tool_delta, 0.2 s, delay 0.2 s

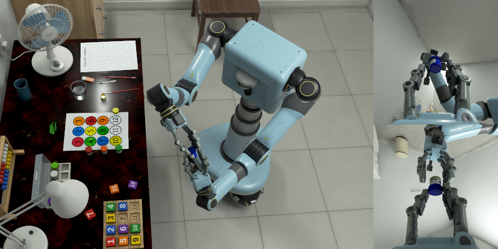R 117 1342 794, 57 51 -65, 75 1 66, 30. L 124 1375 788, -31 -87 38, 88 -11 46, 46. Camera 1753, 6 83 56, 100 -7 0

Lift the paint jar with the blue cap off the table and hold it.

R500500500500500500483 L500500506
